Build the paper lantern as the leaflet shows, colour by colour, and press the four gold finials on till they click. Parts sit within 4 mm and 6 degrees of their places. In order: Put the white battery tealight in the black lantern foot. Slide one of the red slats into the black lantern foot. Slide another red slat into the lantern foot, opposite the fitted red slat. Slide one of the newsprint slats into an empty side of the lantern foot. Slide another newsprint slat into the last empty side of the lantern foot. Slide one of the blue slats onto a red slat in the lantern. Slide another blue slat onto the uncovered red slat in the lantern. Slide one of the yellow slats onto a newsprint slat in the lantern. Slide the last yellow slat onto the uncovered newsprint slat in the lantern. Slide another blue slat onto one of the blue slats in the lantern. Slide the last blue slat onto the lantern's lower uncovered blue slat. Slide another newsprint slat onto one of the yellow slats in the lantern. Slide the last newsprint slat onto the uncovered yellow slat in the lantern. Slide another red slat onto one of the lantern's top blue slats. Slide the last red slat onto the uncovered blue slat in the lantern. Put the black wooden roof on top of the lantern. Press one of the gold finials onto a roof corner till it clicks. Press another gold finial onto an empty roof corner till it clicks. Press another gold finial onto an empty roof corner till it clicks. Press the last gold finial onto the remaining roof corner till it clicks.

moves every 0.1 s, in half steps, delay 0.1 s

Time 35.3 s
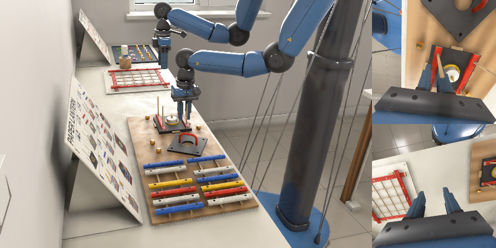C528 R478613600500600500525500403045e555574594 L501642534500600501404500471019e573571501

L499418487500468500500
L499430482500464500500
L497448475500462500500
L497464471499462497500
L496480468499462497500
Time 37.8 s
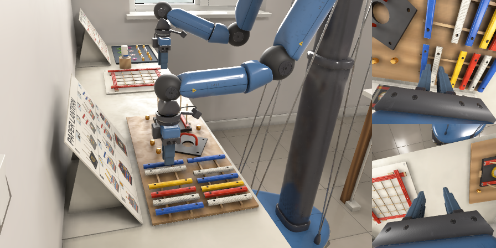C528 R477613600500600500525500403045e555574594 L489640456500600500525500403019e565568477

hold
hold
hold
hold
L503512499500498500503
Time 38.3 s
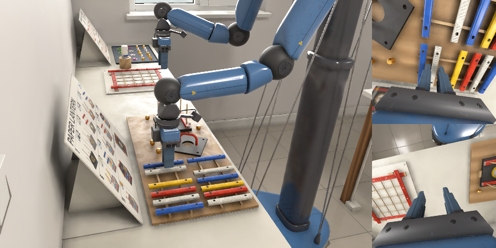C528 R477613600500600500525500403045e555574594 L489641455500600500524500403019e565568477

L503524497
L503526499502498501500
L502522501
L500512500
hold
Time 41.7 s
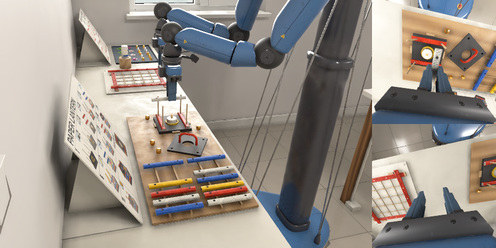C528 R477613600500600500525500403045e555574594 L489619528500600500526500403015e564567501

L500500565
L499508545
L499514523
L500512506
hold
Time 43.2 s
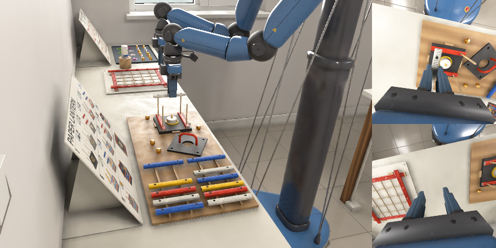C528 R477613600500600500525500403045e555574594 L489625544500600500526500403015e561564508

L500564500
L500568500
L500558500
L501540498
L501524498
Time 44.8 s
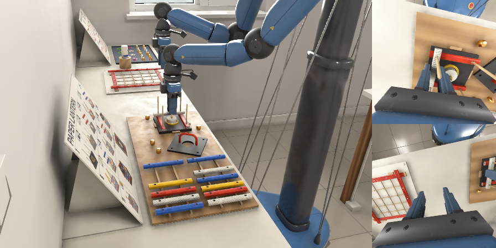C528 R477613600500600500525500403045e555574594 L489641544499600500526500403022e559562509

L510422476
L520424454
L529436434
L536458415
L539478403
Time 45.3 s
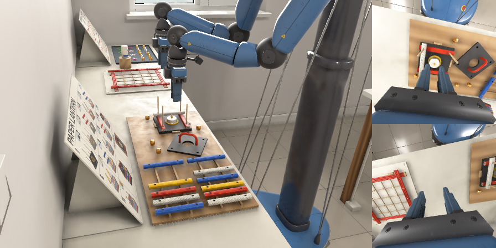C528 R478613600500600500525500403045e555574594 L494622532499600500526501403022e567568503

L540496400
L540506400
L542512401
L542516401
L542516401
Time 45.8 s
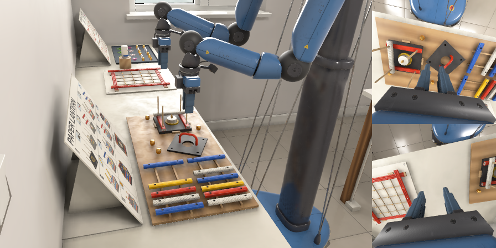C528 R477613600500600500525500403045e555574594 L505622505499600501526501403022e582574492

L542516401
L542516401
L540516400
L539518402498500499500
L539524403
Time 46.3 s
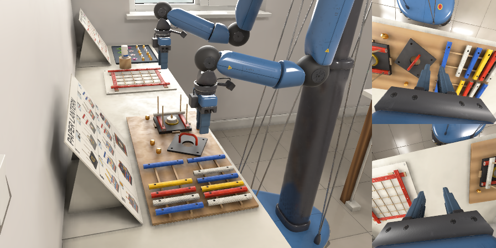C528 R478613600500600500525500403045e555574594 L517627478499600501526501403022e595576487

L536532409
L534538421
L526544441
L516546461
L506536479
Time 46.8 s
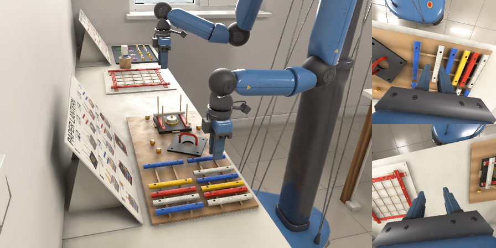C528 R478613600500600500525500403045e555574594 L525635458499600501526501403022e600576487

L500524494
L500512500
L502504501
hold
hold
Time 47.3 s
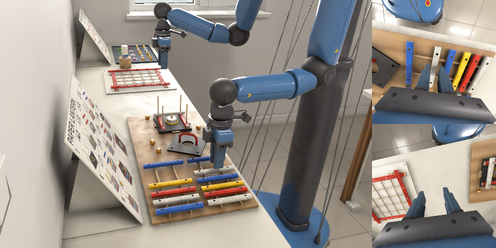C528 R477613600500600500525500403045e555574594 L526641456500600500526500403022e599576487

hold
L500512500
L501526498
L501528498
L500520500
L500512500
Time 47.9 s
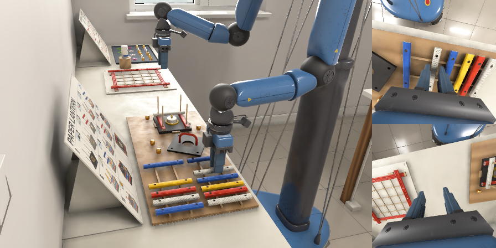C528 R477613600500600500525500403045e555574594 L526645456500600500526500403022e599576486

hold
hold
L502498501
L502498501501500498488
hold
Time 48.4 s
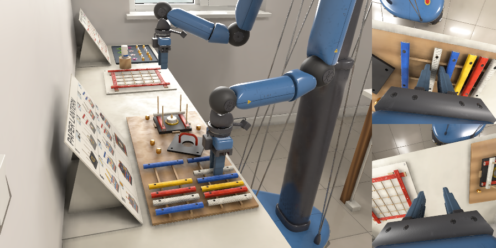C528 R477613600500600500525500403045e555574594 L526647456500600500526500403022e599576486

L500500500
hold
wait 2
L499498502500500500494
L498484506
L493468512
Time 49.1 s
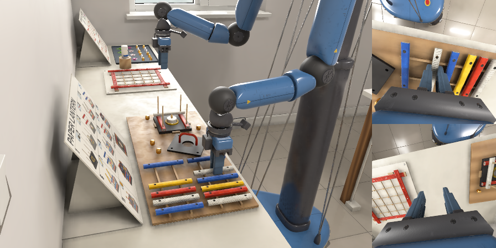C528 R478613600500600500525500403045e555574594 L526647456500600500526500403015e598576486

L483458536
L470452563
L463452582
L459456591500500500500
L456462594
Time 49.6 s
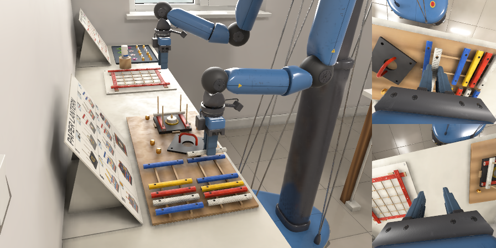C528 R478613600500600500525500403045e555574594 L520636468500600500526500403015e598576487

L453466595
L455468596
L454468598
L454468598
L455470596
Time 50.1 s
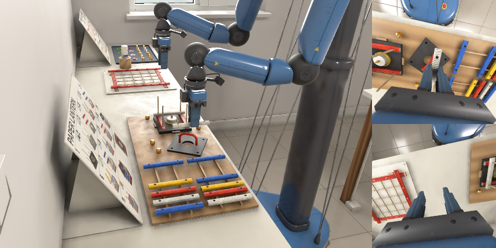C528 R477613600500600500525500403045e555574594 L508626495500600499526499403015e587575489

L457472591
L461478581
L469486567
L478494549
L486502529
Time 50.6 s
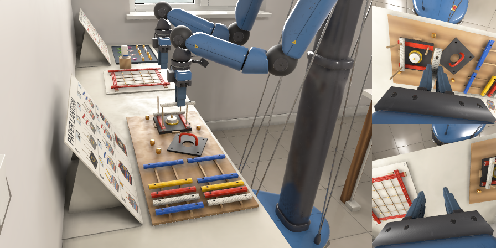C528 R477613600500600500525500403045e555574594 L497620518501600499526499403015e573571496

L492508514
L498506506
hold
hold
hold
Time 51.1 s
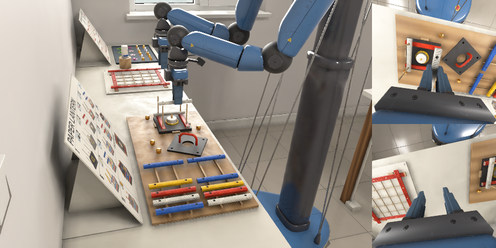C528 R477613600500600500525500403045e555574594 L495621522500600500526500403015e570570498

L500500500
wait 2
L500506500
L500516500
L503524499
L503532499
L500548500
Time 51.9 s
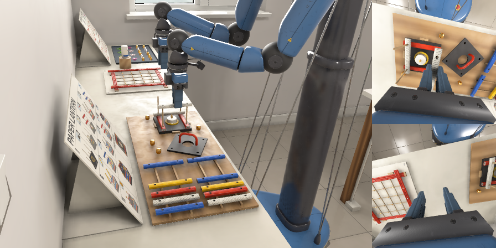C528 R477613600500600500525500403045e555574594 L495626522500600500526500403015e571570498

L500564500
L500564500
L500554500
L500538500
L500524500
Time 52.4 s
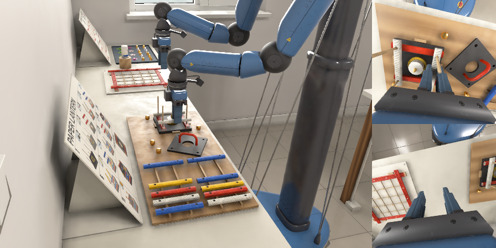C528 R477613600500600500525500403045e555574594 L495640522501600500526500403015e570570498

L500510500
hold
hold
hold
L502500501500500500510
L502500501500500500507
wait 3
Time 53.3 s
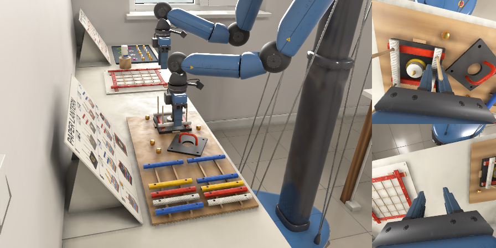C528 R477613600500600500525500403045e555574594 L495643522500600500526500403019e569570498

hold
L501498498
L500488496
L498476488
L495472464
L491474436
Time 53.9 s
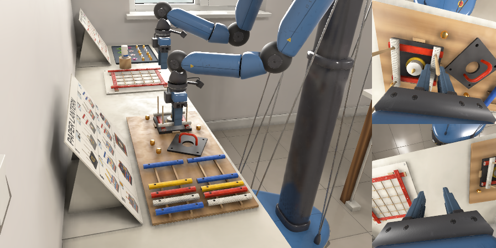C528 R477613600500600500525500403045e555574594 L495642522500600500526500403022e570570498

L489482414
L488490400
L488496396
L488500396
L488502396499502502500
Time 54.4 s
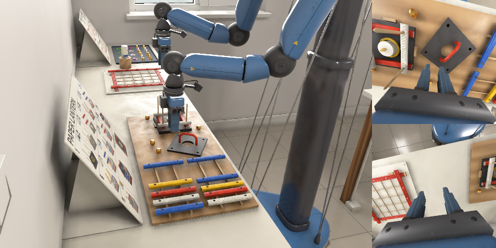C528 R477613600500600500525500403045e555574594 L492637498500600500526500403022e571571490

L489504399
L490506406
L489508414
L490510429
L493512448
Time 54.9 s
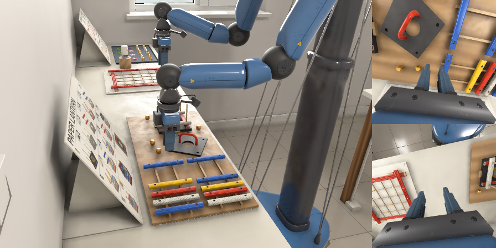C528 R478613600500600500525500403045e555574594 L489638471500600501525501403022e567569482

L497512469
L499514487
L500508496
hold
hold
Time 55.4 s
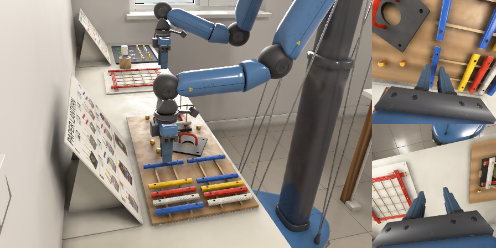C528 R477613600500600500525500403045e555574594 L488642463500600500525500403022e565568479

hold
hold
L499512502
L499526502501498498500
L500526500
L500520500
